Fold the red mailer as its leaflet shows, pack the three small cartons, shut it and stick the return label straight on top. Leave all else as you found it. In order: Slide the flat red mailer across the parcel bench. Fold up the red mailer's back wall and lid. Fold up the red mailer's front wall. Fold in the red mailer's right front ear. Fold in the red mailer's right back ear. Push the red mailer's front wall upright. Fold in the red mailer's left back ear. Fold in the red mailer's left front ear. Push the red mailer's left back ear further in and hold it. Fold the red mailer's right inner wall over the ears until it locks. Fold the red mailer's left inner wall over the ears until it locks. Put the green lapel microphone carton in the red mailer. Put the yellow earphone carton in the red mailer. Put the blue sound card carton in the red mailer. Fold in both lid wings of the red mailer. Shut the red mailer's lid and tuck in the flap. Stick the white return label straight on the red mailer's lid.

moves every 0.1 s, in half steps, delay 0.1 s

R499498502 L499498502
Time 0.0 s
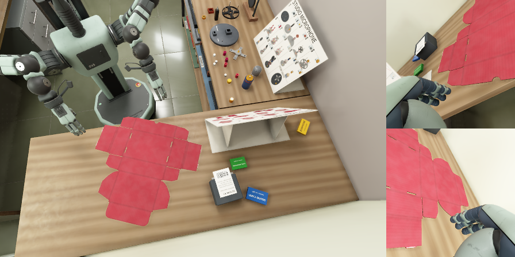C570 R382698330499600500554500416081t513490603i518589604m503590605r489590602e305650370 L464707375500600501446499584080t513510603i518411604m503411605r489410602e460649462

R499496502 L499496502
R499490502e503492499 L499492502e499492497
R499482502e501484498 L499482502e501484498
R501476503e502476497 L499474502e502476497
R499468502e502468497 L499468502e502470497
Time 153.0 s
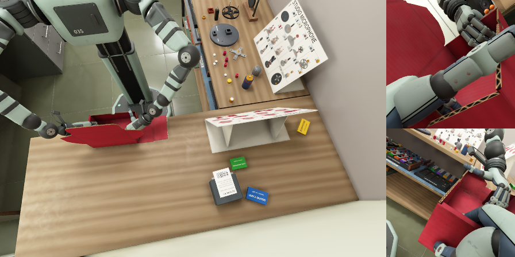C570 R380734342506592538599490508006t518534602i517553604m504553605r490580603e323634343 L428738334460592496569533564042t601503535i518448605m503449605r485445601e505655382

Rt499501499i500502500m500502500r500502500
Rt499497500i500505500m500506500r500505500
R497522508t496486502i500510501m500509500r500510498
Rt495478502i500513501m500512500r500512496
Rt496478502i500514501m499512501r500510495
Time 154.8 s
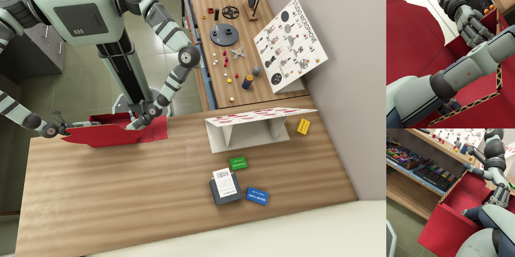C570 R380734342506593537599491507050t513508605i517571605m503570606r490591602e322634343 L428738334460592496569533564042t601503535i518448605m503450604r485445601e505655382

R497496506r499497500
R499494506r500497500
R499494504r500497500
R500494502r500497500
hold
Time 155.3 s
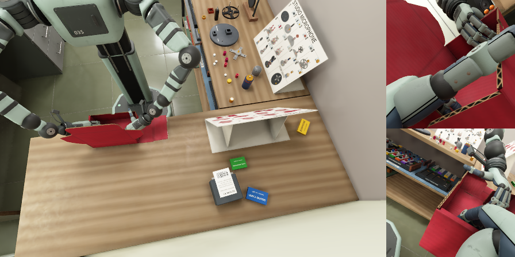C570 R380733342504591541599492507050t513508605i517571605m503570606r489587602e323632343 L428738334460592496569533564042t601503535i518448605m503450604r485445601e505655382

Rr500497500
Rr500497500
Rr500497500
R500504500t500496500i500504500m500504500r500502500
R498510502t500493500i500507500m500508500r500505500
R498512502t500490500i500510500m500510500r500508499 L501514506
Rt500489500i500510500m500511499r500511497 L500514510500496498500
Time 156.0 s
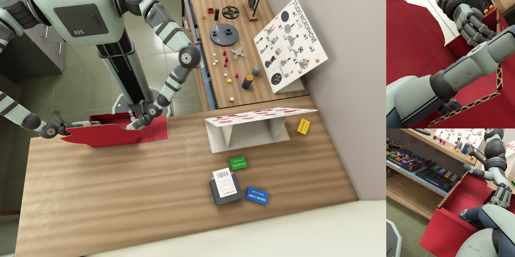C570 R379733342504591541599493507056t513505605i517574605m503574606r489585602e323633343 L428738334460592496569533564042t601503535i518448605m503450604r485445601e505655382

Rt500488499i500508500m500511499r500511495 L500514514502494498500
Rt500489497i500511497m500511498r500509495 L499514520502492500500
Rt500489496i500511496m500511497r500509494 L498514524500492500500
Rt500489495i500512494m500511495r500510493 L496514522500494498500
Rt500490494i500512493m500512494r500508494 L497514518502496498500
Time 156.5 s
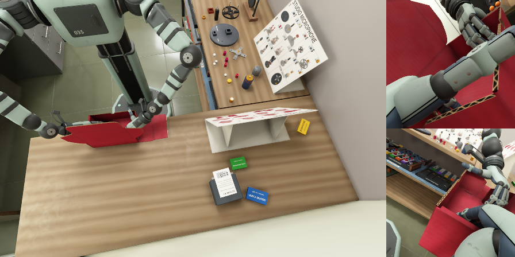C570 R379734342504592540599492507081t513488602i517590603m503591604r489600596e323633343 L428738335460591494565533568043t601504535i518448605m503447605r485445601e506655384

Rt502489493i500511492m500511493r500508494 L498514514
Rt498489491i500512491m500510492
Rt500490491i500509492m500509492 L498514512500500498500
Ri500506495
hold
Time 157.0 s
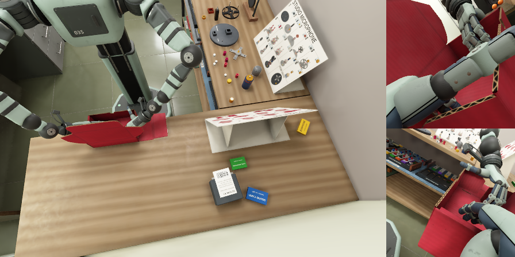C570 R379734342504592540599492507081t512471592i518608592m503607593r489611588e323633343 L428738336460591493564533569044t601504535i518448605m503447606r485445601e507656384

R496504501502498502500 L498510510
R494502501501494504500 L498506510
R494500501501494504500 L498498510
R497498504 L499488508
R497498504 L499470504t498503504
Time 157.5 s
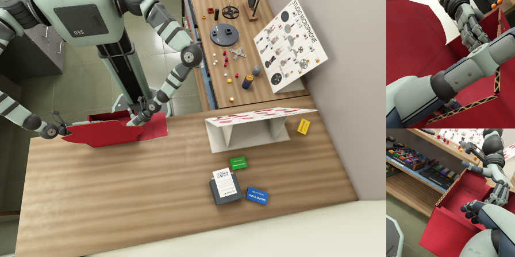C570 R379733342501592540599494511081t513469589i518610589m503611590r489611588e324632342 L428737337461592494564532570043t600504537i518448605m503448606r485445601e507655384

L500448502t498503503
R500496502 L500432502t499502502
R500494502 L500424502t500500501e523460510
R500494498492500501500e491500503 L500424502
R499502492478500498500e483494507 L500434502
